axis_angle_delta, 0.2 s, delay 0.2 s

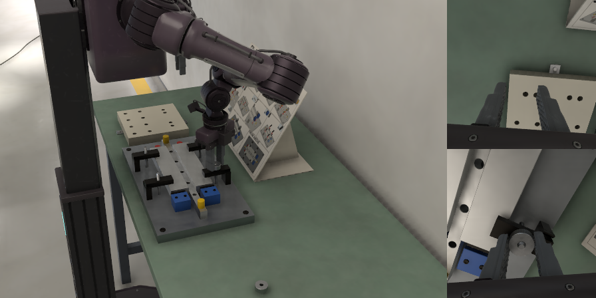R 253 -96 91, 0 0 -100, 87 50 0, 28. L 301 412 167, 0 0 -100, 0 -100 0, 36. Base. Camera -199 -1433 963, 29 81 -50, 94 -33 0

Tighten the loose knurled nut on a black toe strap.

right position: 0.1 -0.2 0.1; rotation: -0.01 0.00 -1.00 54.9; gripper: 0.0
left position: 0.0 0.0 0.0
base: 0.0 0.0 0.0
